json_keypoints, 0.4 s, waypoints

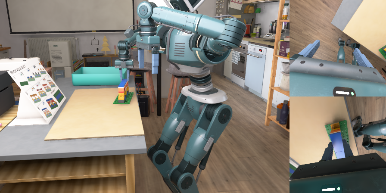R 268 -354 116, 1 0 -100, -87 48 -1, 31. L 402 272 302, 1 -1 -100, 0 -100 1, 110. Base. Camera 826 1175 487, -40 -87 -29, -91 42 -2
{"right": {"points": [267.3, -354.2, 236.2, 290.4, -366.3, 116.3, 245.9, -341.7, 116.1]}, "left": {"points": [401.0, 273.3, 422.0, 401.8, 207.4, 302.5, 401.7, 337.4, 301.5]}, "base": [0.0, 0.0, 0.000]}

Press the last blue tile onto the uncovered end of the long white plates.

{"right": {"points": [267.2, -354.3, 236.5, 297.0, -369.9, 116.7, 239.4, -338.0, 116.3]}, "left": {"points": [401.0, 273.3, 421.6, 401.8, 207.5, 302.1, 401.7, 337.5, 301.2]}, "base": [0.0, -0.1, 0.000]}
